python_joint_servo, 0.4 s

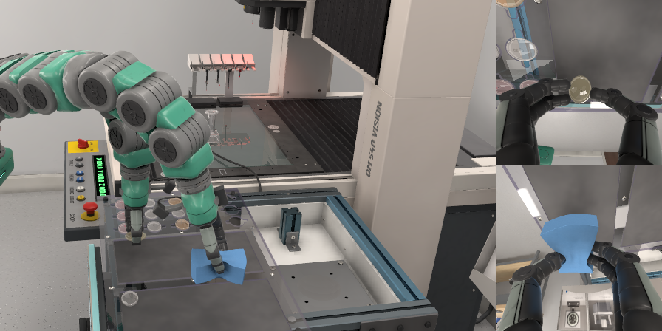R joints 1 19 15 4 -7 30 -124, 780 -505 127, 30 2 -95, -8 100 0, 27, tips 0 -26 146, 12 19 147, -12 17 147. L joints -27 23 -10 2 8 34 149, 600 -298 33, 0 1 -100, 20 -98 -1, 25, tips 0 23 130, 12 -19 130, -12 -19 130. Camera 786 -1481 754, 3 91 -41, 100 -1 7
right.servo_j([0.020, 0.323, 0.262, 0.074, -0.118, 0.515, -2.171])
right.gripper.move(0.027)
right.move_thumb(0.000, -0.026, 0.146)
right.move_index(0.012, 0.019, 0.147)
right.move_middle(-0.012, 0.017, 0.147)
left.servo_j([-0.471, 0.394, -0.179, 0.036, 0.134, 0.600, 2.603])
left.gripper.move(0.025)
left.move_thumb(0.000, 0.023, 0.130)
left.move_index(0.012, -0.019, 0.130)
left.move_middle(-0.012, -0.019, 0.130)

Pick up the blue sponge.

right.servo_j([0.020, 0.325, 0.262, 0.072, -0.116, 0.517, -2.170])
right.gripper.move(0.015)
right.move_thumb(0.000, -0.016, 0.143)
right.move_index(0.012, 0.011, 0.144)
right.move_middle(-0.012, 0.010, 0.144)
left.servo_j([-0.548, 0.408, -0.136, 0.045, 0.090, 0.575, 2.593])
left.gripper.move(0.010)
left.move_thumb(0.000, 0.020, 0.128)
left.move_index(0.012, -0.017, 0.130)
left.move_middle(-0.012, -0.016, 0.130)
